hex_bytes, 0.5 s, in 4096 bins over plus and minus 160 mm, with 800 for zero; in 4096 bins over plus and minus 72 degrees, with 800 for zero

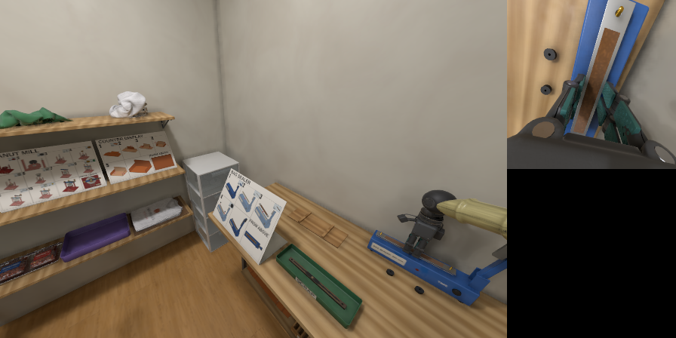R 656 594 487, 0 100 0, 75 0 66, 32. Camera 689, 0 43 90, 100 0 0

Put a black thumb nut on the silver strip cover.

8047F877E8008008009EE
